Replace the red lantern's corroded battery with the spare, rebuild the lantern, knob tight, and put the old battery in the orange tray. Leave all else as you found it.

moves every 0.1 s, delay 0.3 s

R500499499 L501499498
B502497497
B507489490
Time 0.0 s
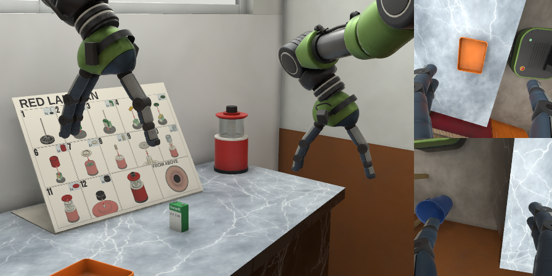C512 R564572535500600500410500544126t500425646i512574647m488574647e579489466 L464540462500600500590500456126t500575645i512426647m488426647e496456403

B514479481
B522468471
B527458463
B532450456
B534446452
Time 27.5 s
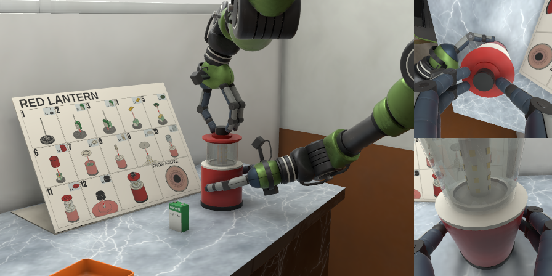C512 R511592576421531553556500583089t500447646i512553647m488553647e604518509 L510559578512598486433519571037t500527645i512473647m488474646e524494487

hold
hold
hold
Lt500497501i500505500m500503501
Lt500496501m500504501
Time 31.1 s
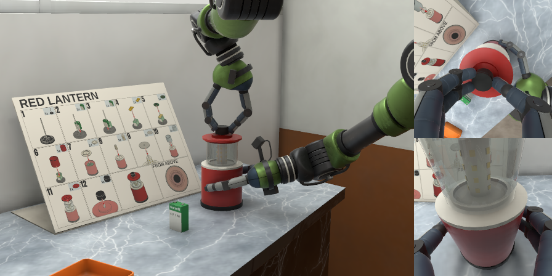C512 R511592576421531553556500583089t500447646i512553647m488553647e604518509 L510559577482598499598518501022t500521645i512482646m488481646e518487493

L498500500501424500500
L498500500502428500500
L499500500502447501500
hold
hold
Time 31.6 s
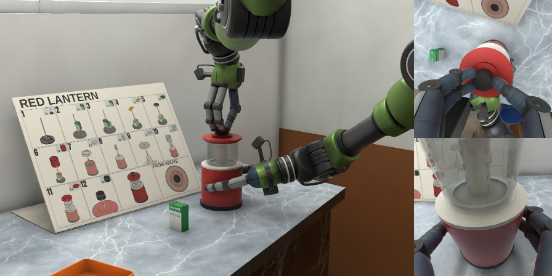C512 R511592576421531553556500583089t500447646i512553647m488553647e604518509 L510559578492598483547519586022t500521645i512482646m488482646e520494487

hold
hold
hold
Lt500492497i500506498m500506498
Lt500501500i500501500m500501500
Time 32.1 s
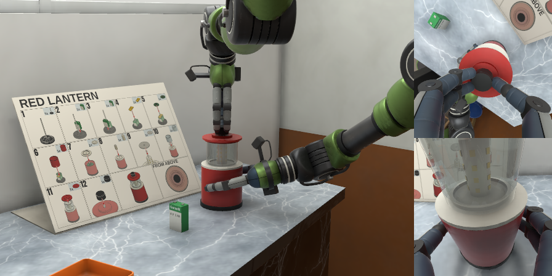C512 R511592576421531553556500583089t500447646i512553647m488553647e604518509 L509559578499598483503517598022t500520645i512481646m488481646e521496485

Lt500502500i500499500m500499500
Lt500502500i500498500m500498500
Lt500503500i500496500m500496500
Lt500504500i500494500m500495500
Li500494500m500495500
Li500497500m500497500
L500499498500512500500
L501499498500535500500
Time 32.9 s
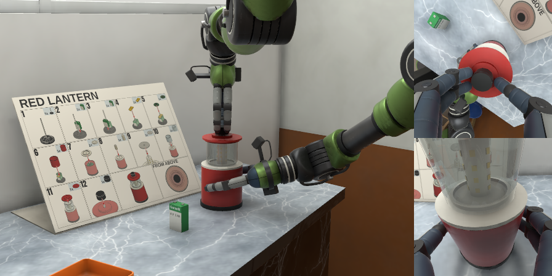C512 R511592576421531553556500583089t500447646i512553647m488553647e604518509 L509559578499598483503517598032t500525645i512477647m488477646e522496485

L501499498500556500500t500501500
L502499498500570499500
L502498498500574499500
L502498498501576499500
L501498498501576499500
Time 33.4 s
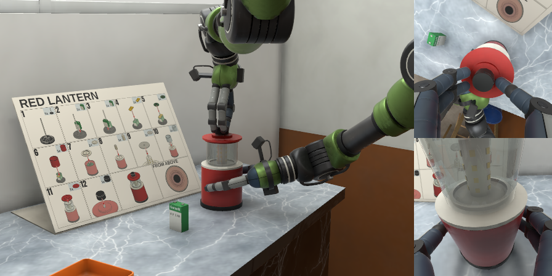C512 R511592576421531553556500583089t500447646i512553647m488553647e604518509 L510559577492598483540518590037t500527645i512474647m488474646e521495485

L501499498501576499500
L501499498500576499500
L501499497500576499500
L501498497499576499500
L500498497499576500500
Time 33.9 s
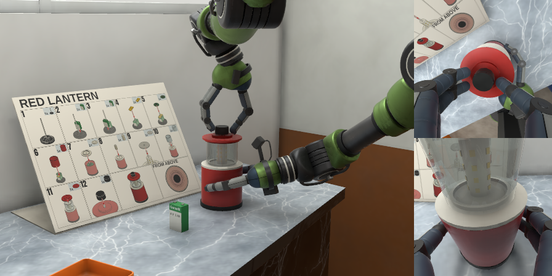C512 R511592576421531553556500583089t500447646i512553647m488553647e604518509 L510559577482598499598518509037t500528645i512474647m488474646e518490491

L499498497499576500500
L499499497499576500500
L499499497499576500500
L499498497499576500500
L498498497499576500500
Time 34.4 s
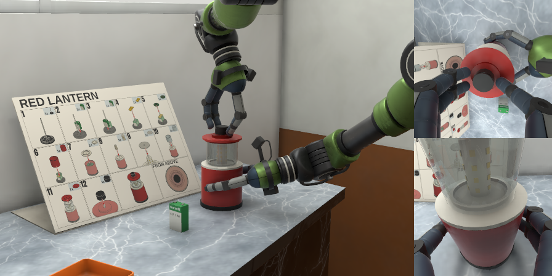C512 R511592576421531553556500583089t500447646i512553647m488553647e604518509 L509559577488598514564519425037t500528645i512474647m488474646e518480499

L498498498500576500500
L498499498500576501500
L499500499500576501500
L499499500500576501500
L499499500500576501500
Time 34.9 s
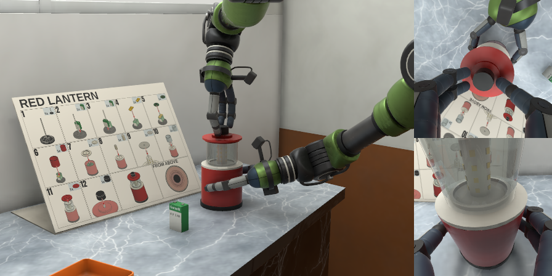C512 R511592576421531553556500583089t500447646i512553647m488553647e604518509 L509559577509598516456519412037t500528645i512474647m488474646e521479500

L499499500500576501500
L499499500501576501500
L500499500501576501500
L500499500501575501500
L501499500501575501500
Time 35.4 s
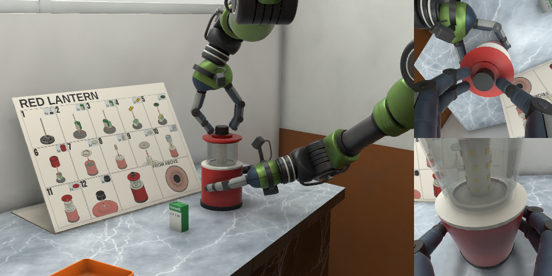C512 R511592576421531553556500583089t500447646i512553647m488553647e604518509 L509559578519598500402519496037t500528645i512474647m488474646e524488493

L501500500501575501500
L500499501502563501500
L499499501502541500500
hold
hold
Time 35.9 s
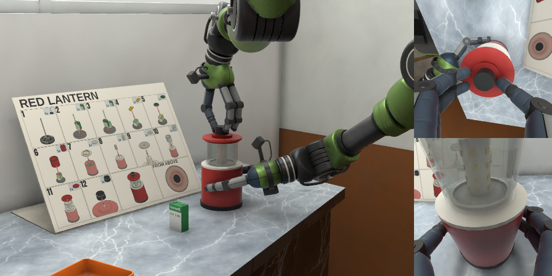C512 R511592576421531553556500583089t500447646i512553647m488553647e604518509 L510559577509598484449519584037t500528645i512474647m488474646e523495486

L500500498
hold
Lt500497500i500504500m500503500
Lt500496500i500505500m500504500
Li500505500m500504500
Lt500496500i500505500m500504500
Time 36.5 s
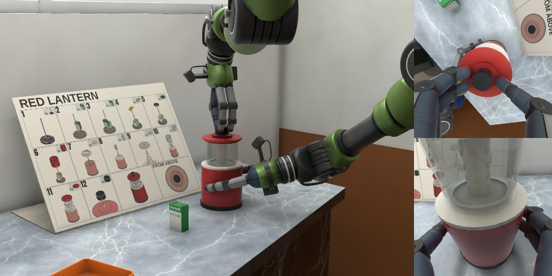C512 R511592576421531553556500583089t500447646i512553647m488553647e604518509 L509559578505598484472517594037t500528645i512474647m488474646e522496485

Lt500496500i500504500m500504500
Li500501500m500504500
Ri500473497m500472498 Lt500496499i500505499
Lt500485494i500513495m500511496
L500499499500496500500t500476489i500521492m500518493
L499499498500477500500t500478490i500519492m500517493
L498499497500454500500i500519493
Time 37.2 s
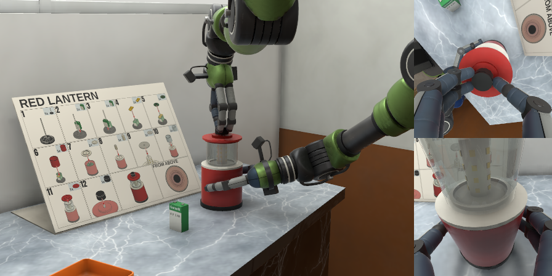C512 R511592576421531553556500583089t500447646i512553647m488553647e604518509 L509559578505598484471517594026t500522645i512479647m488480647e522496485

L498499496500435500500m500516494
L498499496500427501500t500479491
L498499496500424501500
L499499497499424501500
L499499496499424501500
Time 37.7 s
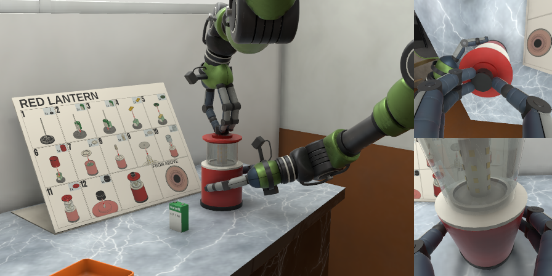C512 R511592576421531553556500583089t500447646i512553646m488553647e604518509 L509559578511598485446518582022t500520644i512481646m488481646e523495486

L500499496499424501500
L501499496499424501500
L501499496499424501500
L501499497499424500500
L501499497499424500500
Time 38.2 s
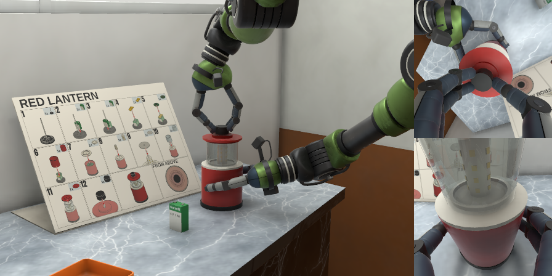C512 R511592576421531553556500583089t500447646i512553646m488553647e604518509 L509559577518598504403519483022t500520644i512481646m488481646e524489493

L502499497499424499500
L502499498499424499500
L502499498499424499500t500480492
L502499499500423499500
L502499499500423499500
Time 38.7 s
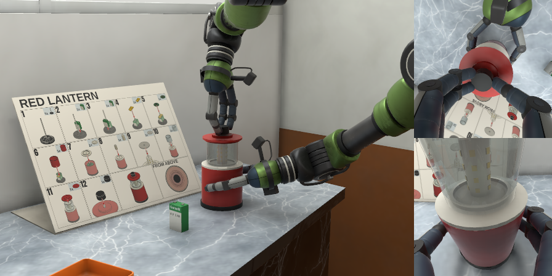C512 R511592576421531553556500583089t500447646i512553646m488553647e604518509 L509559577505598517468518407022t500520644i512481646m488482646e521480500

L502499500500423499500
L501499501500424499500
L501499501501424499500
L500499501501424499500
L500499501502423499500
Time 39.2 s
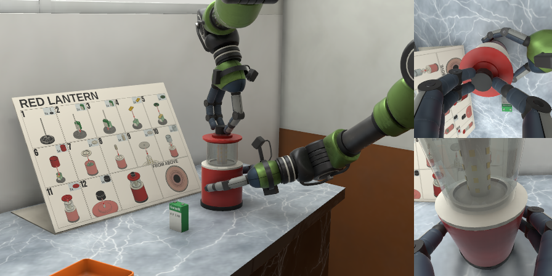C512 R511592576421531553556500583089t500447646i512553646m488553647e604518509 L510559577487598513566518427022t500520644i512481646m488482646e518480499

L499499501502423499500
L499499501502423499500
L498499501502423499500
L498500501502423500500
L498500501502424500500
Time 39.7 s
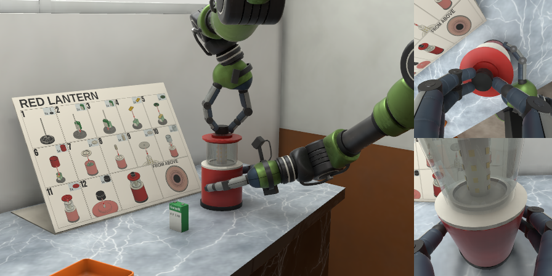C512 R511592576421531553556500583089t500447646i512553646m488553647e604518509 L510559577482598495596519522022t500520644i512481646m488482646e518489492

L498500501502428500500t500480492i500517494m500514495
L498499500502448500500
L499499500502470501500
hold
hold
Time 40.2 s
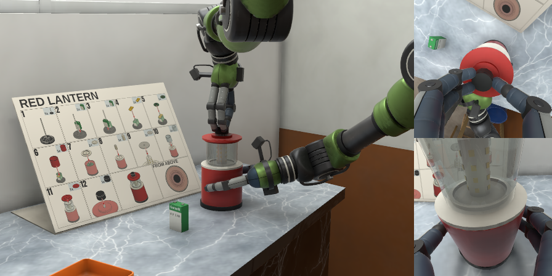C512 R511592576421531553556500583089t500447646i512553646m488553647e604518509 L509559578495598482528519594022t500520644i512481646m488482646e520495485

hold
hold
Lt500490497i500509497m500507498
Lt500501500i500501500m500501500
Lt500501500i500499500m500499500
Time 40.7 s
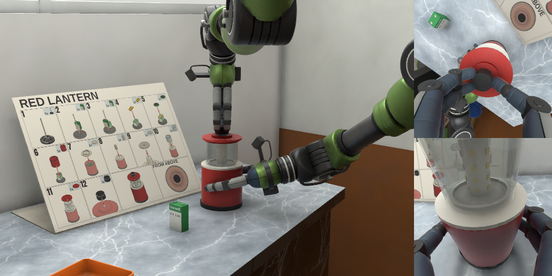C512 R511592576421531553556500583089t500447646i512553646m488553647e604518509 L509559578499598483502517598023t500521644i512481646m488481646e521496484

Lt500502500i500498500m500498500
Lt500503500i500496500m500497500
Lt500503500m500497500
Lt500502500m500497500
Li500497500m500497500
Lt500501500
Lt500502501m500498501
L500500498500513500500
L501500498500535500500m500499500
L502499498499557500500
L502499498500570499500
L502499498500574499500
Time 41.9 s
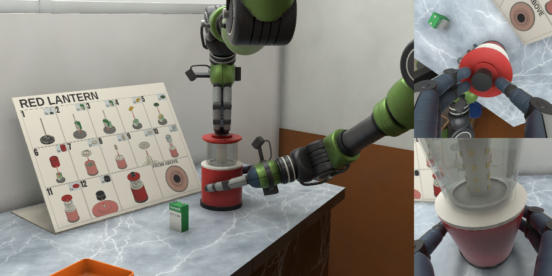C512 R511592576421531553556500583089t500447646i512553646m488553647e604518509 L509559578499599483505517598036t500527645i512474647m488474647e521496484

L502499499501576499500
L501499498501576499500
L501498498500576499500
L501499497500576499500
L501498497500576499500
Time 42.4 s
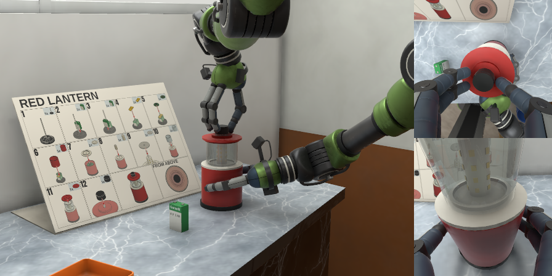C512 R511592576421531553556500583089t500447646i512553646m488553646e604518509 L510559577485598489580518558037t500527645i512474647m488474646e519493488

L501499497500576499500
L500498497499576499500
L499498497499576500500
L499498497499576500500
L499499497499576500500
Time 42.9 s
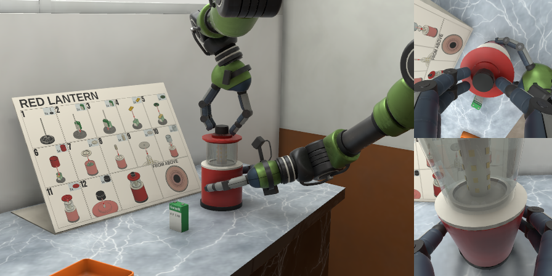C512 R511592576421531553556500583089t500447646i512553646m488553647e604518509 L509559577484598508589518458037t500527645i512474647m488474646e518484496

L499498497499576500500
L499499497499576500500
L498499498500576501500
L498499499500576501500
L499499499500576501500
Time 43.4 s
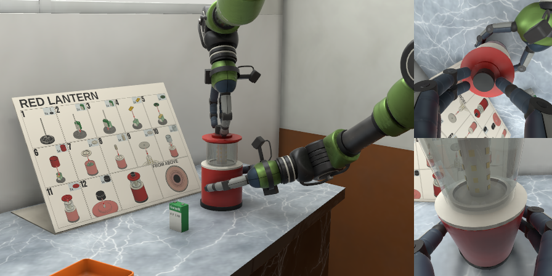C512 R511592576421531553556500583089t500447646i512553646m488553647e604518509 L509559577499598518506518402037t500527646i512474647m488474646e520478501

L499499499500576501500
L499499499500576501500
L499499500500576501500
L499499500500576501500
L500499500501576501500
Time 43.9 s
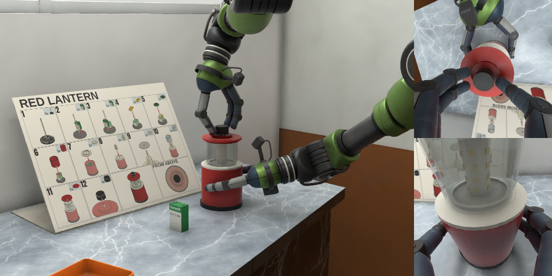C512 R511592576421531553556500583089t500447646i512553646m488553647e604518509 L509559577515598512423519439037t500527646i512474647m488474646e523485496

L500499500501575501500
L500499501502575501500
L500499501501575501500
L500499501502563500500
L500499501502541500500
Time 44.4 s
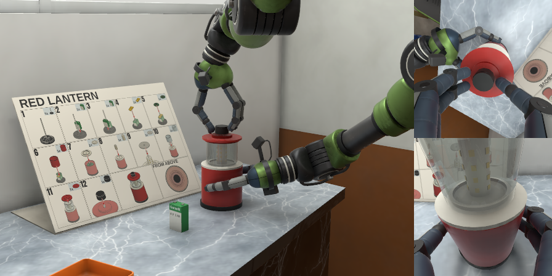C512 R511592576421531553556500583089t500447646i512553646m488553647e604518509 L509559577516598491414519547037t500527646i512474647m488474646e524493488

hold
hold
hold
L500499498500500500500
Lt500496500i500505500m500504500
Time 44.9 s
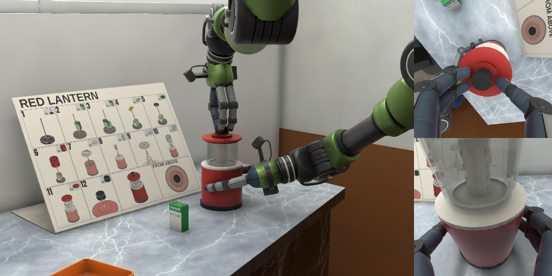C512 R511592576421531553556500583089t500447646i512553646m488553646e604518509 L509558578505599484470517594037t500527646i512474647m488474646e522496485

Lt500495500
Lt500495500i500505500m500504500
Lt500495500i500505500m500504500
Lt500499500i500501500m500504500
Lt500490496i500508497m500507498
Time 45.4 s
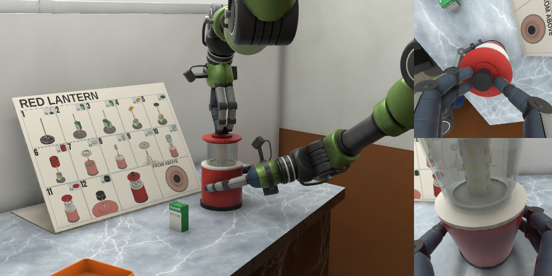C512 R511592576421531553556500583089t500447646i512553646m488553647e604518509 L509558578505599484472517594029t500524645i512478647m488477646e522496484

Lt500480491i500516494m500514495
L500500499t500478490i500518493m500516494
L500499499500496500500t500485495i500512496m500510497
L499499497500476500500t500486495
L498499496500453500500m500511496
L498499496500435500500
L498500496500427500500t500483494i500513496m500512496
L499500496500425501500t500481492i500515494m500514495
